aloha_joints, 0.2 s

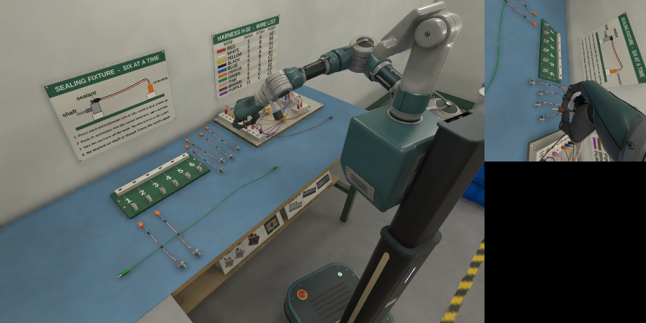R joints 103 6 -99 98 66 -53 25, 501 216 980, 36 -12 -93, 30 95 -1, 0, tips 15 36 106, 23 55 109, 7 45 63, -10 43 56, -22 41 51. Torso joints 644. Base. Camera -337 640 1608, 68 -34 -65, -45 -89 -1
[1.796, 0.112, -1.735, 1.719, 1.147, -0.933, 0.437, 0.00, 0.015, 0.036, 0.106, 0.023, 0.055, 0.109, 0.007, 0.045, 0.063, -0.010, 0.043, 0.056, -0.022, 0.041, 0.051, 0.644, 0.000, 0.000, 0.000]

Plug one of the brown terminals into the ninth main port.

[1.793, 0.118, -1.736, 1.718, 1.147, -0.929, 0.433, 0.00, 0.018, 0.047, 0.101, 0.021, 0.044, 0.102, 0.007, 0.045, 0.063, -0.010, 0.043, 0.055, -0.021, 0.041, 0.051, 0.644, 0.015, -0.030, 0.000]
